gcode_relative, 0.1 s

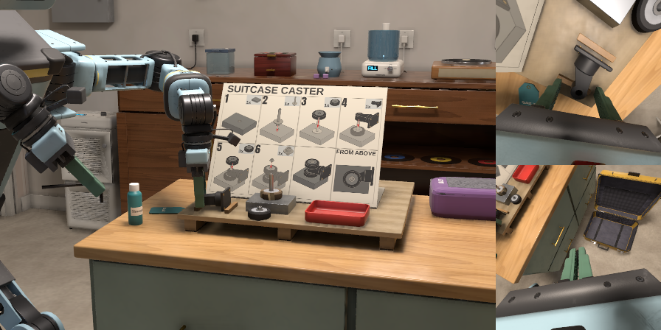R 515 -38 872, 41 49 -77, 76 -65 0, 4. L 385 410 726, 4 0 -100, 55 -83 2, 62. Base. Camera 1309 -791 1154, -54 81 -23, 84 55 -1

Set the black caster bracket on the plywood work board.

T1 G91 G1 X0.0 Y0.0 Z0.0 A0.0 B0.0 C0.0 S0.1
T2 G91 G1 X0.0 Y0.0 Z0.0 A0.0 B0.0 C0.0 S68.4
